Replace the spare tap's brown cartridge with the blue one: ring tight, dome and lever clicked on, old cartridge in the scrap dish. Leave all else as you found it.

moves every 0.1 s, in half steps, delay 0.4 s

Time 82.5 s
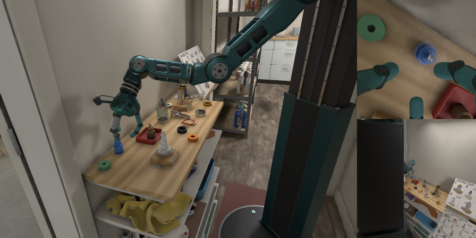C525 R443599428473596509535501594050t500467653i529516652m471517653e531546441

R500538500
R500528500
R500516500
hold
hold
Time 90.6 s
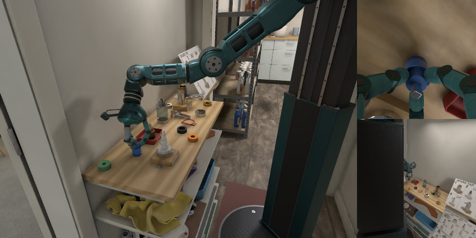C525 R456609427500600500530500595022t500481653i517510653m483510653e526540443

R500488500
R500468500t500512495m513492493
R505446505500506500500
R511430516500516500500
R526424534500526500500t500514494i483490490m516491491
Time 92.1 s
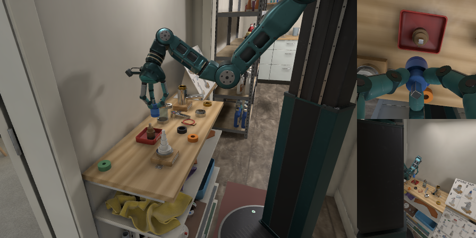C525 R474580455499600500570501572019t500482652i516509652m485509652e542554453

R542484602501534498500
R538484604499534498500
R535486607500534500500
R531490608502534499500
R529492608502534499500i479487487
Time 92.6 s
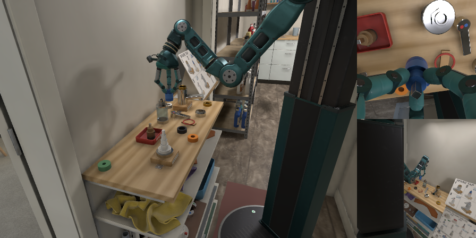C525 R487574482499600500589500546019t500482652i516509652m485509652e549556463

R525494609502536499500i479486487
R523498610502536499500i479486487
R520502607500536500500i479486487
R516506599500538500500i479486487
R513512582502536499500i479486487m519489489
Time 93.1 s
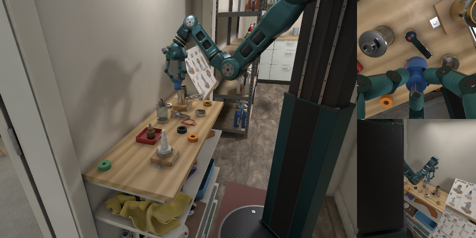C525 R496571510500600500599500516019t500482652i516509652m485509652e553553476

R509520560502534501500i479486487
R504518536502526501500i479486487
R502508514i480486487
Ri480486487
Ri480486487
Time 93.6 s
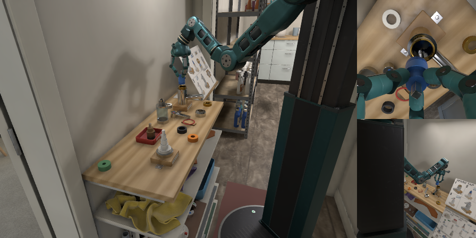C525 R501573536500600499598499483019t500482652i515509652m485509652e554547487

Ri480486487
R499502498502500501500i480486487
R499508498504500501500i480486487
R501514496506500500500i480486487
R501516496504500501500i480486487
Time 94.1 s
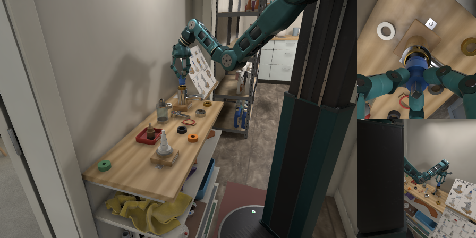C525 R501575539500600500597500474019t500482652i515509652m485509652e555547488

R499518498i480486487
R500522500i480486487
R502526499i480486487
R500526500i480486487
R500522500i480486487
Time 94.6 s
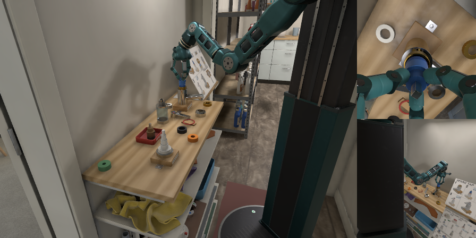C525 R501578538499600504597502474019t500482652i515509652m485509652e556549486

R500518500i480485487
R500514500i480485487
R500514500i480485487
R500510500i480485487
Ri480485487
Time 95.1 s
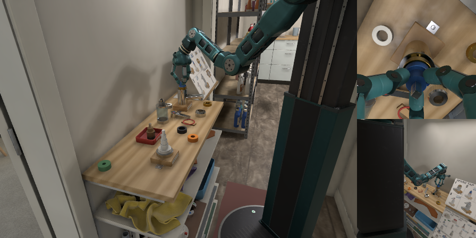C525 R501584539499600503597502474019t500482652i515509652m485509652e557551484

Rt500517491i480485487
R499506498500500500500i480485487
Ri480485487
Ri480485487
R500504500t500509496i489492494m510494495
R500502500t500501500i499500500m501500500
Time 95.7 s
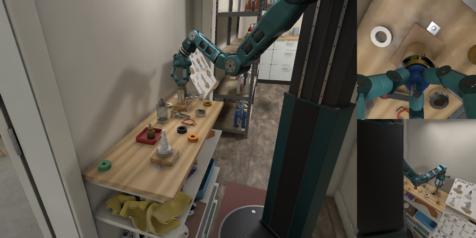C525 R501586539499600504597502474019t500482652i515509652m485508652e558551484

Rt500499500i501500500m499500500
R500500500500498500500t500499500i501501500m499501500
Rt500498500i501501500m498501500
R500498500500498500500t500498500i502501500m498501500
R499488498t500491500i508505500m492505500
R499472498t500486500i512507500m488507500
R504456501500498500500t500484500i514508500m485509501
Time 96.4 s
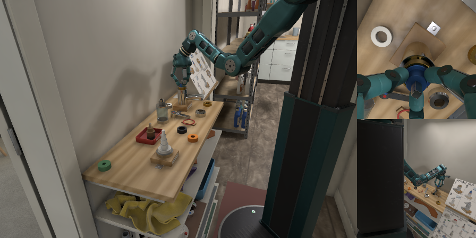C525 R501586539498600504597503475022t500480652i517510653m484509652e558552484

R513444502
R536442509498498499500
R565448515498496499500
R587468521498494499500
R598494522498494499500
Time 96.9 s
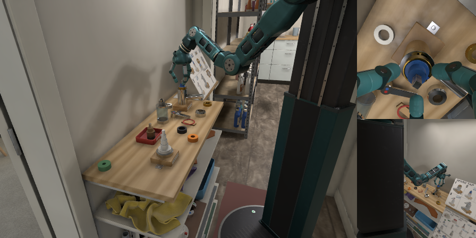C525 R501581539498600504597503476048t500467653i528516653m473516652e557550485

R595524519495496497500
R582552516497496497500
R562578513498496499500
R545592510
R531600508499498498500
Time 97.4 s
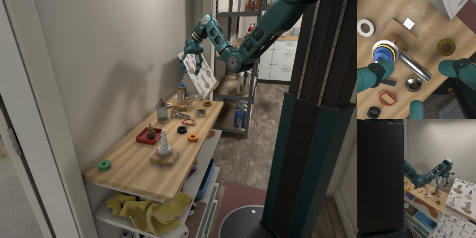C525 R519571543499600503598502480060t500461653i533519653m467519653e564550490

R520602505
R511594503
R506582500
R502556501
R502526499
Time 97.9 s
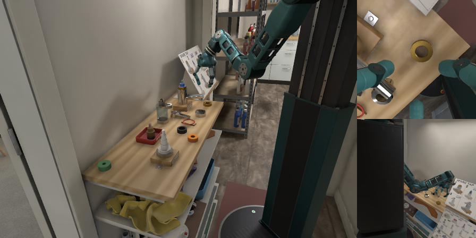C525 R534588546499600500598501483060t500461653i533519653m467519653e575557485

hold
hold
hold
R499518502t500501500i499499500m501499500
R499536502
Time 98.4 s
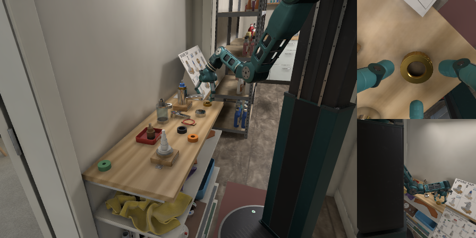C525 R536609546501600500599500483060t500461653i533519653m467519653e577559482

R499540502
R500534500
R500520500
hold
hold
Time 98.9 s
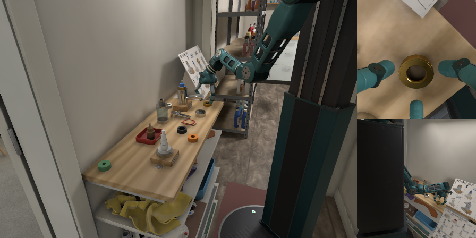C525 R536613547500600500599500483059t500462653i533519653m467519653e577559482

Rt500503500i497498500m503498500
Rt500505500i495497500m505497500
Rt500505500
Rt500505500i495497500m505497500
Rt500505500i495497500m505497500
Rt500505500i495497500m502499500
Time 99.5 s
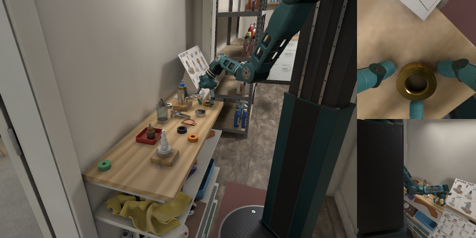C525 R536618547500600501599500483057t500463652i532518653m468519653e577559482

Rt500504499i494497498m506496498
Rt500512495i484491492m517490492
Rt500520491i475485486m527485486
Rt500522490i473484484m528484484
R500496500i473485486m528484485
R500478500t500520491
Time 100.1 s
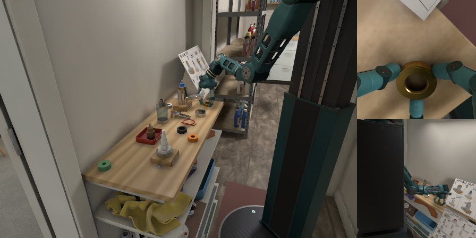C525 R536617547500600501599500483045t500469653i527515653m473516653e577559482

R500456500500498500500
R498432499500496500500
R495414497500492500500
R488400493498486501500
R476396488498478501500
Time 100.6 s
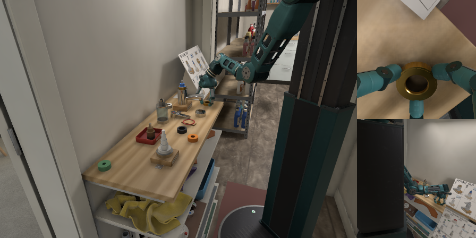C525 R536616547500600500599500483042t500471652i525515652m474515652e577559482

R460398484500472500500
R445406481499466498500
R425422478498460499500
R409440478498458501500
R403462482500460500500
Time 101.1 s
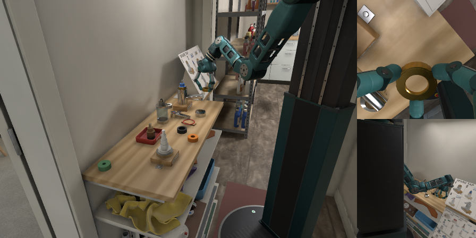C525 R533593545500600501600500494042t500471652i525515652m474515652e575557486

R407482487500462500500
R425500492498466501500
R446510495498474501500
R472510498501484502500
hold
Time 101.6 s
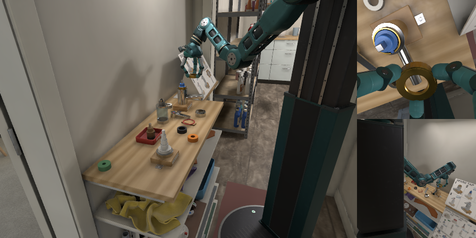C525 R513574540500600501596500529042t500471652i525515652m474515652e561545494

hold
hold
hold
hold
R500514500500472500500t500520492i473486486m528485486
